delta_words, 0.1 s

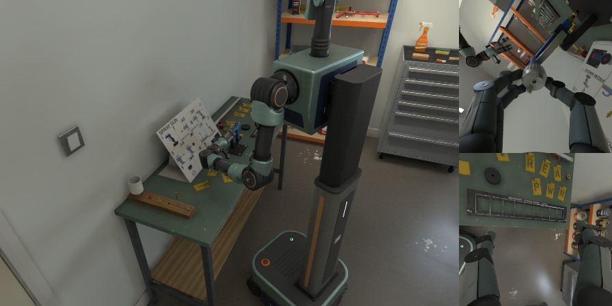R 289 716 1691, -20 86 46, 28 -40 87, 126, tips 0 -75 146, 12 74 147, -12 74 147. L -33 809 1350, 40 -1 92, -72 62 32, 26, tips 0 21 144, 12 -26 147, -12 -17 145. Base. Camera 979, -2 57 82, 100 3 0

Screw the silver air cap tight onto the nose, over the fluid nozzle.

R right 4 down 13 near 20 tipnear 2 ccw 3 close 18t500512500i500488500m500488500 L right 1 down 2 tipaway 0 close 13i500500500m500500500 B500500500
